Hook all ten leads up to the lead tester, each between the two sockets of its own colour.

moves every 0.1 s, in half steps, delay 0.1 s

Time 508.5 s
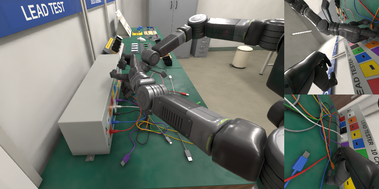C534 R481608405464591519453500411021t517521606i517571607m506543574r490540566l479539559e570536455 L472556378409498542459522412010t518471606i517435608m506457574r490459566l478461560e550546273

Rt502517495i503485494l500500497
Rt501515495i502486495m500500497r500500497l501500497
Rt499493503i498507504m500500502r500500502l500500502
Rt499489503i498511505r500500502l500500502
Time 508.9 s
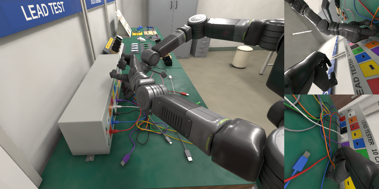C534 R481608405464591519453500411002t518534604i519560604m506543571r490540563l479539557e570536455 L472556378409498542459522412010t518471606i517435608m506457574r490459566l478461560e550546273

Rt499488503i498511504
Rt500495501i499507502m500500501r500500501l500500501
Rt500499500i499505501m500500501
Rt500502500i500499501
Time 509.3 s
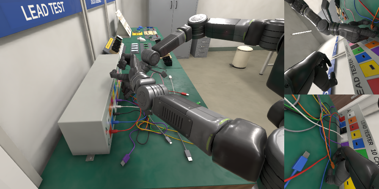C534 R481608405464591519454500411019t517523607i517570607m506543574r490540565l478539559e570536456 L472556378409498542459522412010t518471606i517435608m506457574r490459566l478461560e550546273

R501500498502502499500t500505500i500496501
R503500497
R504500499502504499500t501504500i501495500
Ri501495500
R504500499500504500500i501495500
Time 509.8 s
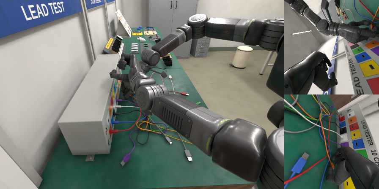C534 R481608404464591520452500412012t517528607i517567608m506543574r490540566l478539559e569535455 L472556378409498542459523412010t518471606i517435608m506457574r490459566l478461560e550546273

R506500498t500502500
R506500498500504500500t500502500i500498500e498494499
Rt500503498i501495498e498494499
R503500497502504499500t502514493i503485492m500500497r500500498l501500498
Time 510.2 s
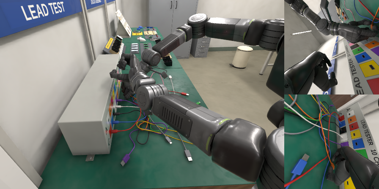C534 R481608404464591520450500413008t518530607i518563608m506543574r490540566l478539559e570535455 L472556378409498542459522412010t518471606i517435608m506457574r490459566l478461560e550546273

R503498497502504499500t502521488i504479487r500500497
R503496497500504500500t500498501i499504502m500500501r500500501l500500501
Rt500498502i498505503
R503496497500504500500t500497501i498506503
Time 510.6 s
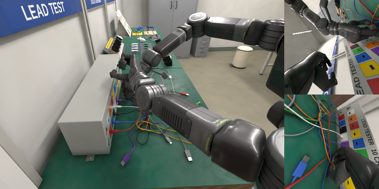C534 R481608404465591521448500415002t517534605i519558606m506543572r490540564l479539558e569534455 L472556378409498542459522412010t518471606i517435608m506457574r490459566l478461560e550547273

Rt500498501i498505502
R503498497500504500500
hold
R505498496500504500500
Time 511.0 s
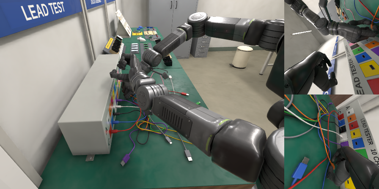C534 R482608404466591522446500416007t518532607i518563608m506543575r490540566l478539560e569534455 L472556378409498542459522412010t518471606i517435608m506457574r490459566l478461560e550547273

Ri499501501
R503498497500504500500
R503498497t500501500
R503498497502504499500i499500501
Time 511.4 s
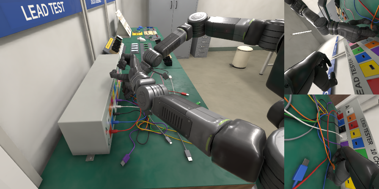C534 R482608404466592522444500417007t518531607i518564608m506543575r490540566l478539560e569534455 L472556378409498542459522412010t518471606i517435608m506457574r490459566l478461560e550547273

Ri499500500
R503498497500504500500i500499500
hold
hold
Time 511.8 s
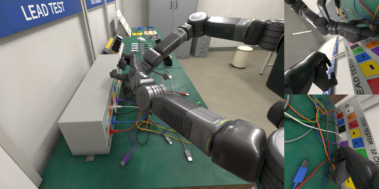C534 R482608403467591524442500418006t518532607i518563609m506543575r490540566l478539560e569534455 L472556378409498542459523412010t518471606i517435608m506457574r490459566l478461560e550547273

R503498497i500499500
hold
Ri500498500
Ri500498499
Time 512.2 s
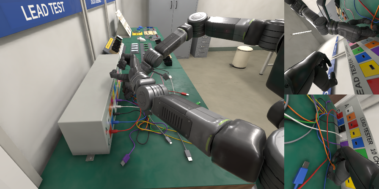C534 R482608403467592523442500419005t518533607i518562608m506543574r490540566l478539560e569534455 L472556378409498542459522412010t518471606i517435608m506457574r490459566l478461560e550547273

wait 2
Rt500504500i501495500
hold
Ri501495500
R502498499t500502500i500495500
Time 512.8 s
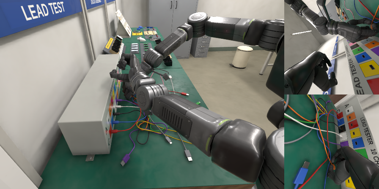C534 R482608403467592523442500419000t518536607i519557608m506543574r490540566l478539560e569534455 L472556378409498542459522412010t518471606i517435608m506457574r490459566l478461560e550547273

Ri500495500
Rt500502500i501495500
Rt500503499i501495499
Rt500504500i501495499
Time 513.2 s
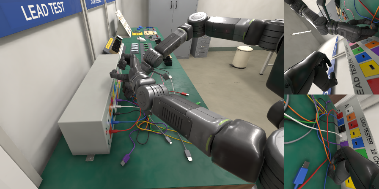C534 R482608403467592523442500419000t518537607i519553608m506543574r490540566l478539560e569534455 L472556378409498542459522412010t518471606i517435608m506457574r490459566l478461560e550547273

Rt499505499i500495498
Rt500503499i500499499
Rt500504498i501497498m500500499r500500499l500500499
Rt500506496i501494496m500500497r500500497l501500497
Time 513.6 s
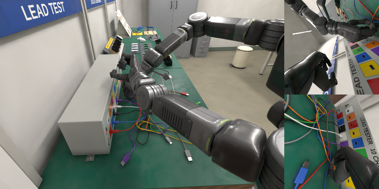C534 R483608403467592523442500419000t518539607i519552608m506543574r490540566l478539560e569534455 L472556378409498542459522412010t518471606i517435608m506457574r490459566l478461560e550547273

Rt500509495i501491495
Rm500500497r500500497l501501497
Rt500505497i501495497m500500497r500500497l501500497
Rt500506497i499495497m500500497l500500498
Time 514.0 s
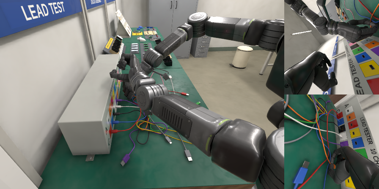C534 R482607403467592523442500419000t519540606i522550607m506543571r490540563l479540556e569534455 L472556378409498542459522412010t518471606i517435608m506457574r490459566l478461560e550547273

R502500499t500507496i499494496m500500497r500500497l500500498
R498498501t500506497i500494497m500500497l500500498
R498498501t499504498i500497498m500500497r500500497l500501498
R498498501i500496498m500500497r499501498l500501498
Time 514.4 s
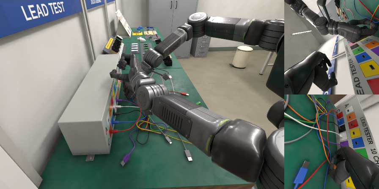C534 R482608403467592523442500419000t519540606i520550607m506543567r491540560l479539554e569534455 L472556378409498542459522412010t518471606i517435608m506457574r490459566l478461560e550547273

R498498501i500497498m500501498
R498498501t500503498r499502499l500501499
R498498501l500501500
Rr500501500
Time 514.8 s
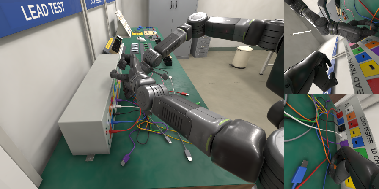C534 R482608404467592523442500419000t518540606i519550607m506544564r490542557l478541552e569534455 L472556378409498542459522412010t518471606i517435608m506457574r490459566l478461560e550547273

Rm500500501
R502498499
R502494499
R502486499
R502476499
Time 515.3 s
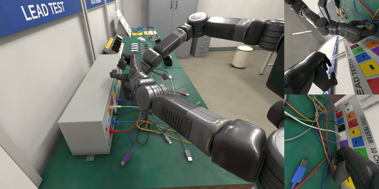C534 R481608404467592524442500419000t518539606i519550607m506544565r490542557l478541552e569534455 L472556378409498542459522412010t518471606i517435608m506457574r490459566l478461560e550547273

R502470499
R501474498
R501484498
hold
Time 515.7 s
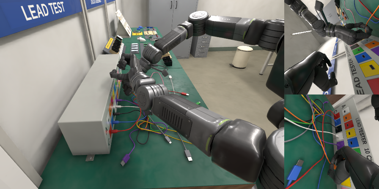C534 R481603404467592523442500419000t518539606i519550607m506544565r490542557l478541552e570532456 L472556378409498542459522412010t518471606i517435608m506457574r490459566l478461560e550547273

hold
R501496496501496502500t500505498i501495498r500500501l501499501
R501496496501492502500t501510495i502491495m500500501
R500496494501490502500t502515491i503487491m500501500
R502496493501490502500i503487490m500500499r500501499l500501499
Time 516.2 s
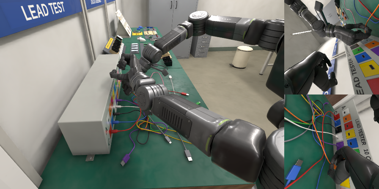C534 R481603404466591523444500417000t518540606i520550607m506544565r490542558l479541553e570532456 L472556378409498542459522412010t518471606i517435608m506457574r490459566l478461560e550547273

R502496493501488502500t501515491m500500498r500501498
R500496494500488500500m500500498e499496498
R500496494500488500500l500500499
R500494494501488502500r500500499
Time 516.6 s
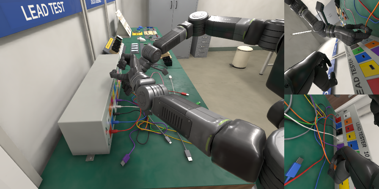C534 R481603403464591520450500413000t518540606i520550607m507544564r490543557l478542552e570532456 L472556378409498542459522412010t518471606i517435608m506457574r490459566l478461560e550547273

R502496493501490502500
R501494496501490502500
R500494494501488502500
R500496494501488502500
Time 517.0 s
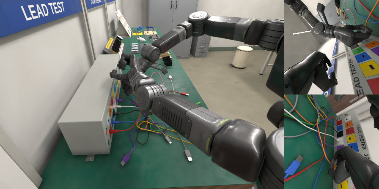C534 R480602402462591518457499410000t518540606i520550607m507545563r490543556l478541551e570533455 L472556378409498542459522412010t518471606i517435608m506457574r490459566l478461560e550546273

R502498493502490499500
R500494494500490500500
R500494494501488502500
R503496495501488502500
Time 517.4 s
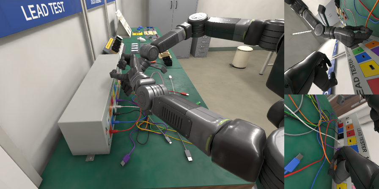C534 R480602401460590515464500407000t518540606i520550607m507545563r490543556l478541551e569534455 L472556378409498542459522412010t518471606i517435608m506457574r490459566l478461560e550546273

R503496495501490502500
R500494494501490502500
R500496494500488500500
R500496494500488500500
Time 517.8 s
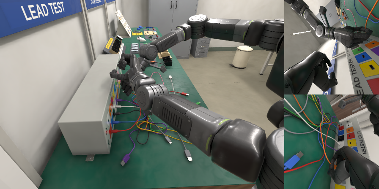C534 R480601400458590512471499404000t518540606i520550607m507545563r490543556l478541551e569536455 L472556378409498542459522412010t518471606i517435608m506457574r490459566l478461560e550546273

R500496494501488502500
R500494494501490502500
R503496495501490502500
R503494495500490500500
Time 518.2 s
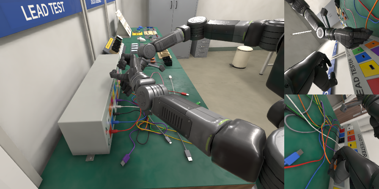C534 R479601399456589509479500402000t518540606i520550607m507545563r490543556l478541551e569538455 L472556378409498542459522412010t518471606i517435608m506457574r490459566l478461560e550546273

R501496496502488499500
R500496494501488502500
R500496494501490502500
R500496494501492502500
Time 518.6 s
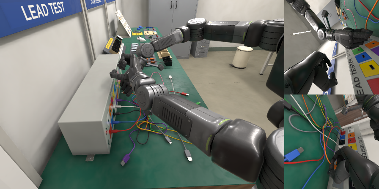C534 R479601398455589506487500401000t518540606i520550607m507545563r490543556l478541551e568539454 L472556378409498542459522412010t518471606i517435608m506457574r490459566l478461560e550546273

R500496494501492502500
R500496494500492500500
R499496496500494500500
R499498496500494500500
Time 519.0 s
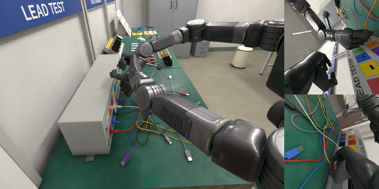C534 R479601397454589504492500400000t518540606i520550607m507545563r490543556l478541551e567540453 L472556378409498542459522412010t518471606i517435608m506457574r490459566l478461560e550546273

R501498496501494502500
R500496494501494502500
R498496494501494502500
R498498494500494500500
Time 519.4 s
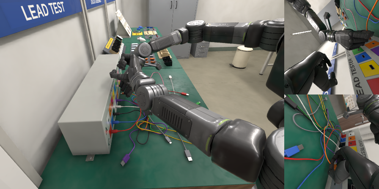C534 R478600397454589501497500400000t518540606i520550607m507545563r490543556l478541551e567541452 L472556378409498542459522412010t518471606i517435608m506457574r490459566l478461560e550546273

R499498496500494500500e491498492
R501496496500494500500
R501496496501494502500
R501496496501494502500
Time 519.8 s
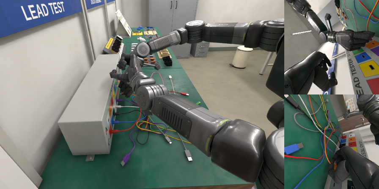C534 R478601396454589499501500400000t518540606i520550607m507545563r490543556l478541551e566541451 L472556378409498542459522412010t518471606i517435608m506457574r490459566l478461560e550547273

hold
hold
R501498498
hold
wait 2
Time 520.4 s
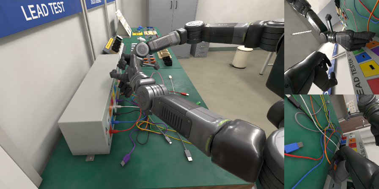C534 R477601395453588498504500400000t518541606i520550607m507545563r490543556l478541551e565541451 L472556378409498542459522412010t518471606i517435608m506457574r490459566l478461560e550547273

R501496498502500501500
R501498498505500503500
R499498498505502503500
R499498498505502503500
R499498498507502502500
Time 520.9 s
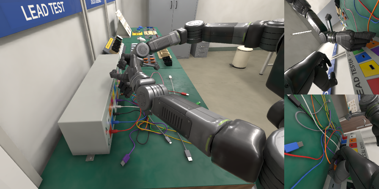C534 R477601395452588501503502400000t518541606i520550607m507545563r490543556l478541551e565541451 L472556378409498542459522412010t518471606i517435608m506457574r490459566l478461560e550547273

R501500498507502502500
R501500498505502503500
R501498498505502503500
R500498500505502503500
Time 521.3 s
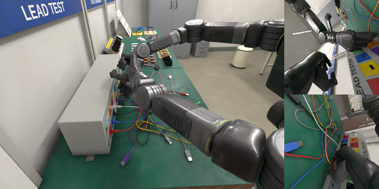C534 R477601395451587505502506400000t518541606i520550607m507545563r490543556l478541551e565540450 L472556378409498542459523412010t518471606i517435608m506457574r490459566l478461560e550547273

R499498498507502504500
hold
R501498498505500503500
R500498500505502503500
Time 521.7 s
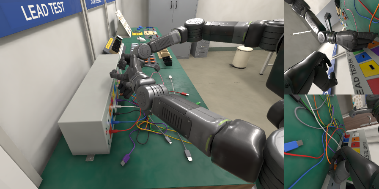C534 R476601396449586509500510401000t518541606i520550607m507545563r490543556l478541551e564539450 L472556378409498542459522412010t518471606i517435608m506457574r490459566l478461560e550547273

R499498498507502504500
R499498498507502502500
R501498498507502502500
R501500498505502503500
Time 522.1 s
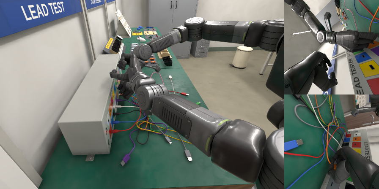C534 R476601396448584513499514401000t518541606i520550607m507545563r490543556l478541551e564537450 L472556378409498542459522412010t518471606i517435608m506457574r490459566l478461560e550547273

R501500498505502503500
R499498498505502503500
R499498498505500503500
hold
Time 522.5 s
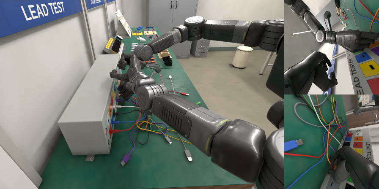C534 R475602396447583516497518402000t518541606i520550607m507545563r490543556l478541551e563536449 L472556378409498542459522412010t518471606i517435608m506457574r490459566l478461560e550547273

R502498499502500501500
hold
hold
hold
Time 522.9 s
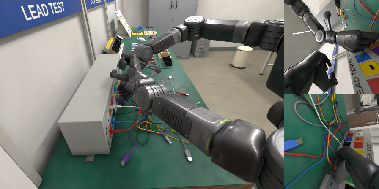C534 R475602396446582518497519402000t518541606i520550607m507545563r490543556l478541551e563536449 L472556378409498542459522412010t518471606i517435608m506457574r490459566l478461560e550547273

R502496499488502495500
R502496499479502492500
R502494499474502489500
R501494498474500489500
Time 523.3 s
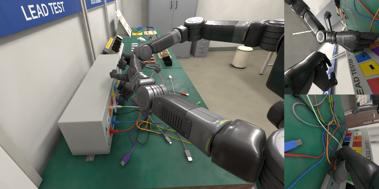C534 R475602396448585512497513401000t518541606i520550607m507545563r490543556l478541551e564538450 L472556378409498542459523412010t518471606i517435608m506457574r490459566l478461560e550547273

R501494498481500493500
hold
hold
hold
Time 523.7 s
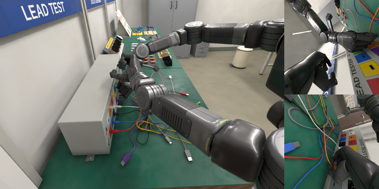C534 R475602395453588501497500400000t518541606i520550607m507545563r490543556l478541551e565542450 L472556378409498542459522412010t518471606i517435608m506457574r490459566l478461560e550547273

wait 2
R502498499501496502500
R502500499501492504500
R499500498
hold
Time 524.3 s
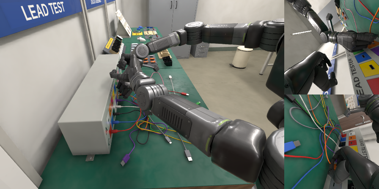C534 R475602396452588500499500400000t518541606i520550607m507545563r490543556l478541551e565542450 L472556378409498542459522412010t518471606i517435608m506457574r490459566l478461560e550547273

R497496497
R498496499
hold
Rt502516489i504485489
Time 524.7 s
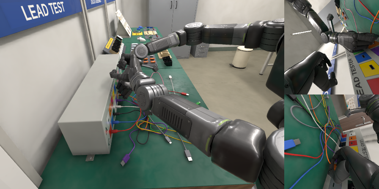C534 R475602395451587500500500400000t518541606i520550607m507545563r490543556l478541551e564543449 L472556378409498542459522412010t518471606i517435608m506457574r490459566l478461560e550547273

Rt502519487i504483487
Rt503522484i505480484
Rt503524481i505478481
Rt504526478i506476478
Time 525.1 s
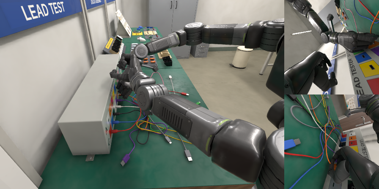C534 R474602395451587500500500400000t519541606i520550607m507545563r490543556l478541551e564543449 L472556378409498542459522412010t518471606i517435608m506457574r490459566l478461560e550547273

Rt505528475i507475475
R499496498502500501500t505528476
R499494496507498504500e494486495
R498492494514496506500
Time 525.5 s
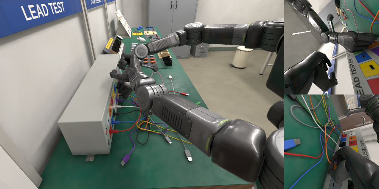C534 R474602395451587500500501400000t519542605i520550607m507545563r490543556l478541551e564543449 L472556378409498542459522412010t518471606i517435608m506457574r490459566l478461560e550547273

R496490495519496507500
R496490495521496506500
R494490495523496508500
R492492494523496506500
